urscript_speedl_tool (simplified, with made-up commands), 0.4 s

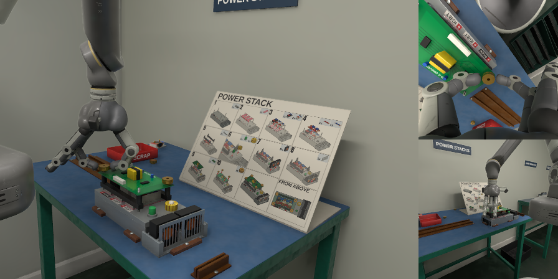R -248 286 803, 0 100 0, -100 0 -1, 29, tips 0 -27 157, 30 119 162, 0 25 160, -30 117 163. Base. Camera 391, 1 24 97, 100 -6 0

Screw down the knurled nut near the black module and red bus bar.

speedl(in_tool([0.001, 0.001, 0.000, -0.01, 0.01, -1.91]), a=5)
rq_move(227)
set_thumb([0.000, 0.013, 0.000])
set_index([0.000, 0.003, -0.002])
set_middle([0.000, -0.015, -0.002])
set_ring([0.000, 0.010, -0.009])
set_base([0.000, 0.000, 0.000])
